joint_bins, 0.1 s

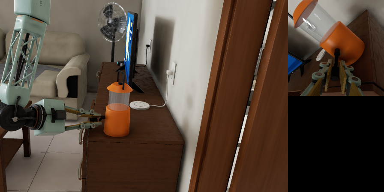R joints -65 81 121 26 -94 67, 509 666 50, 76 59 -27, 15 -56 -81, 21. Torso joints 166. Camera 575 -318 505, 12 94 -32, 99 -10 10

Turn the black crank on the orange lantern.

126 123 128 136 145 100 24 128
